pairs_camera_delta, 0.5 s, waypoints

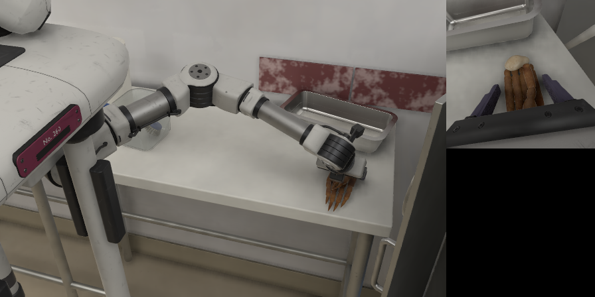R 321 59 1235, 32 23 92, 89 25 -37, 86. Camera 788, -2 -82 -58

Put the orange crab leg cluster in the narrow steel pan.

position x=+1 y=+0 z=-2 grip=-5
